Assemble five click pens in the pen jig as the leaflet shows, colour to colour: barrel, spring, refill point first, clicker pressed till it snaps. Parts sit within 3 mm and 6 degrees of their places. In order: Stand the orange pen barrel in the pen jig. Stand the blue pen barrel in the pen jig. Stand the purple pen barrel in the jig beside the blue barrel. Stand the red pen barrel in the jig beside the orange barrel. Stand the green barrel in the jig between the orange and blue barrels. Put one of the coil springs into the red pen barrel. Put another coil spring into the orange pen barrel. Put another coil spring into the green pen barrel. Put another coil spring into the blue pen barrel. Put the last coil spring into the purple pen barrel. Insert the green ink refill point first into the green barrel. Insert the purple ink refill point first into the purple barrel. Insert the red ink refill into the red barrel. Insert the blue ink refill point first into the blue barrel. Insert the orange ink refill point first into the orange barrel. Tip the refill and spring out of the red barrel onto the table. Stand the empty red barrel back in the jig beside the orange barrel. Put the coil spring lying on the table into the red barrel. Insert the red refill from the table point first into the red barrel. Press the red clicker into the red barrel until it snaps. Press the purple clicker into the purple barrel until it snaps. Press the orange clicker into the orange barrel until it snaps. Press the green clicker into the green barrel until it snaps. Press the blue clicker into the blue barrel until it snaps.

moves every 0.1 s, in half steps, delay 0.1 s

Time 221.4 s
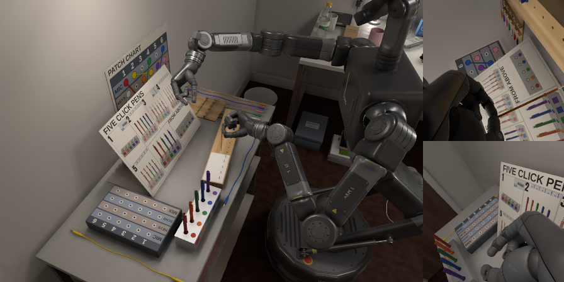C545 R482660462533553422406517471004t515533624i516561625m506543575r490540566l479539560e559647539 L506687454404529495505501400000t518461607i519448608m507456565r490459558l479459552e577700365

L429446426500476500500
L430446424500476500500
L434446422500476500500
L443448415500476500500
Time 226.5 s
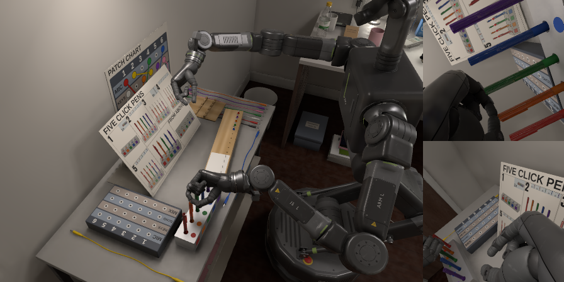C545 R482660462533553422406517471004t515533624i516561625m506543575r490540566l479539560e559647539 L484690382424529442560499420000t518461607i519448608m507456565r490458558l479459552e594685342

Lt499496498i501505497r499499500l500499500
Lt500498499i501503498
L502498500t501500500i500501500r500501500l500501500
Lt500501500i500499500r501501500l500501500
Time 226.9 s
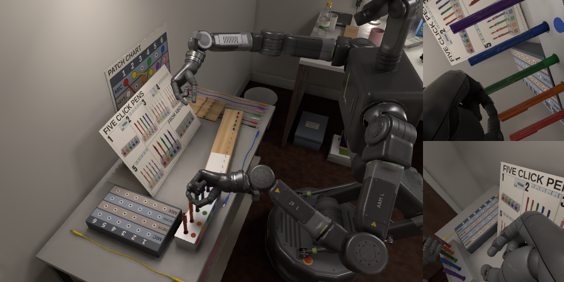C545 R482660462533553422406517471004t515533624i516561625m506543575r490540566l479539560e559647539 L484690382424529442560499420000t517461607i519448608m507456565r490458558l478459552e594685342

Lt500502500i500498500
Lt500503500i500497500
Lt500503500i499497500
Lt500506501i499492500m500501504r500501502l500500502
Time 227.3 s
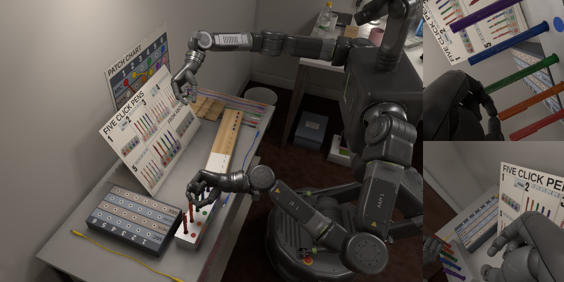C545 R482660462533553422406517471004t515533624i516561625m506543575r490540566l479539560e559647539 L484690382424529442560499420000t518463607i519447608m507456565r491459558l478460552e594685342

Lt500504500i499492500m500500506r499500504l500500503
Lt500501499i499493499m499500506r499501503l501501503
Li500499499m499500505r500500502l500500502
Li500502500m500500502r500500502l500500502
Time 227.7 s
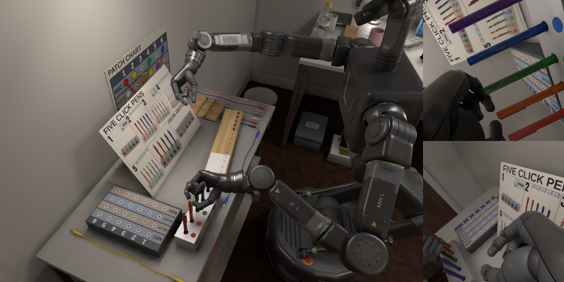C545 R481660462533553422406517471004t515533624i516561625m506543575r490540566l479539560e559647539 L484690382424529442560498420005t518467607i518438608m507456570r490459561l478460555e594685342

Lt500499500m500500502r500500502l500500502
Lm500500502r500500502
Lr500500502l501500502
Lr500500502
Lr500500502
L504488503l500501501
